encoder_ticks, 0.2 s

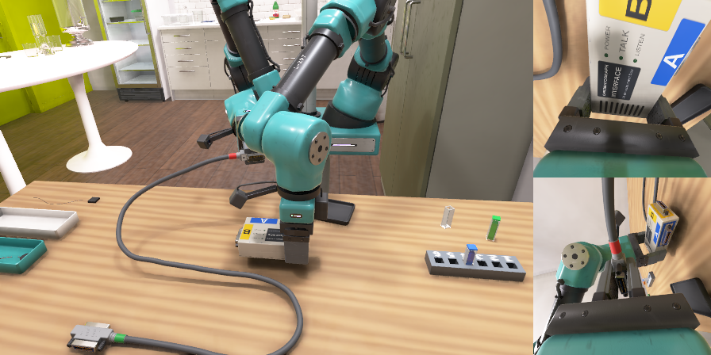R joints -19 41 129 5 -67 69, 631 -74 150, 94 30 -15, -14 -5 -99, 16. L joints -19 63 70 -22 56 -57, 752 22 38, 0 -1 -100, -100 0 0, 75. Camera 1245 64 434, -86 -16 -48, -16 99 -5
1836,2520,3519,2110,1289,2838,16,1828,2768,2840,1794,2687,1403,75

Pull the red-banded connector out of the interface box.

1836,2520,3519,2110,1289,2836,0,1833,2780,2846,1784,2665,1404,65
